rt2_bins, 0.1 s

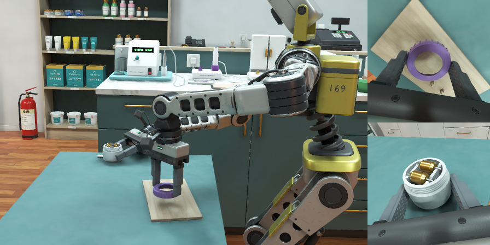R 613 161 24, 61 73 -31, 76 -65 0, 64. L 347 450 57, 0 0 -100, 85 -52 0, 68. Base. Camera 55 1449 493, 24 -94 -25, -97 -25 3

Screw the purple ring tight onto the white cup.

0 128 128 128 128 128 128 130 139 116 134 128 128 140 120 128 128 128
